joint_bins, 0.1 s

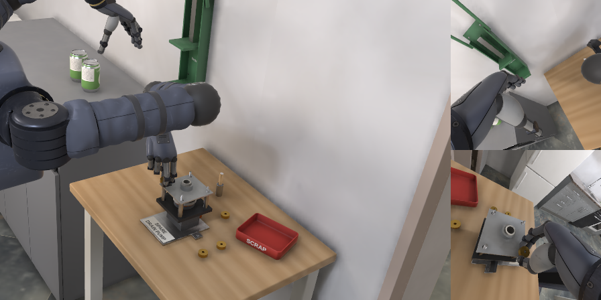R joints 93 10 -113 88 100 -104 -171, 460 -92 134, 0 0 -100, -40 -92 0, 18, tips 14 31 124, 24 62 125, 7 65 126, -10 43 56, -22 42 51. L joints 100 51 -69 122 76 -99 67, 479 181 403, 0 0 -100, -100 0 0, 96, tips 15 12 123, 21 -106 124, 4 -106 125, -13 -107 122, -28 -104 102. Torso joints 783. Camera -303 -1082 958, 61 62 -50, 76 -64 12

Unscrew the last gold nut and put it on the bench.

125 131 131 118 142 129 152 57 128 127 128 128 129 128 128 129 128 128 128 128 128 128 128 128 128 128 128 128 128 128 255 128 128 128 128 128 128 128 128 128 128 128 128 128 128 128 128
